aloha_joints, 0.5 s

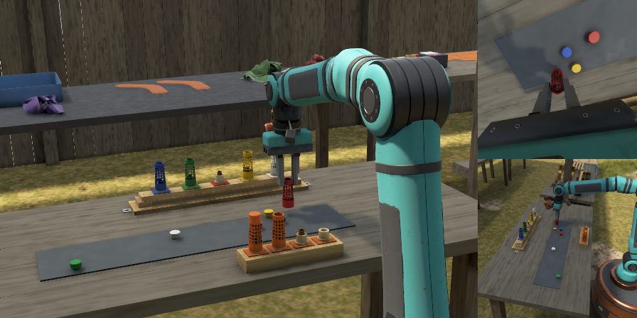R joints -2 5 99 0 76 2, 704 18 94, 0 0 -100, 0 100 0, 23. Camera -786 497 634, 93 -22 -30, -24 -97 -3
[-0.029, 0.088, 1.726, -0.001, 1.324, 0.027, 0.21]

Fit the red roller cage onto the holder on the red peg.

[-0.121, 0.258, 1.421, 0.000, 1.457, 0.119, 0.18]
